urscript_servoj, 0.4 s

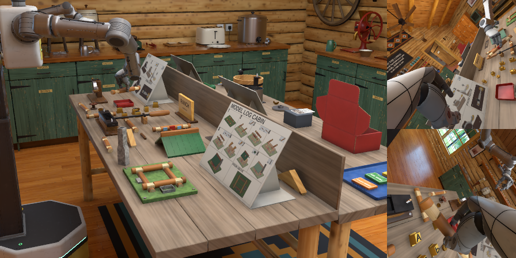R joints 80 44 -112 95 -14 21 50, 552 12 178, 25 30 -92, -50 86 14, 11, tips 16 33 134, 17 70 135, 7 48 68, -11 47 60. L joints -27 83 38 110 118 -51 -49, 501 561 406, 41 -7 -91, -63 70 -34, 21, tips 14 -25 134, 16 -77 135, 6 -47 81, -11 -44 71. Torso joints 851. Base. Camera 25 -2286 729, 36 88 -32, 93 -38 0
servoj([1.3943, 0.7724, -1.9481, 1.6597, -0.2384, 0.3717, 0.8788]) # right
rq_move(229) # right
set_thumb([0.016, 0.033, 0.134]) # right
set_index([0.017, 0.070, 0.135]) # right
set_middle([0.007, 0.048, 0.068]) # right
set_ring([-0.011, 0.047, 0.060]) # right
servoj([-0.4738, 1.4444, 0.6667, 1.9132, 2.0608, -0.8891, -0.8609]) # left
rq_move(205) # left
set_thumb([0.014, -0.025, 0.134]) # left
set_index([0.016, -0.077, 0.135]) # left
set_middle([0.006, -0.047, 0.081]) # left
set_ring([-0.011, -0.044, 0.071]) # left
set_torso([0.851])
set_base([0.000, 0.000, 0.0000])

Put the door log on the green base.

servoj([1.4250, 0.7461, -1.9513, 1.5702, -0.2866, 0.6732, 0.7304]) # right
rq_move(255) # right
set_thumb([0.018, 0.050, 0.129]) # right
set_index([0.019, 0.054, 0.130]) # right
rq_move(203) # left
set_middle([0.006, -0.047, 0.080]) # left
set_ring([-0.011, -0.043, 0.071]) # left
set_base([0.000, 0.000, -0.0001])
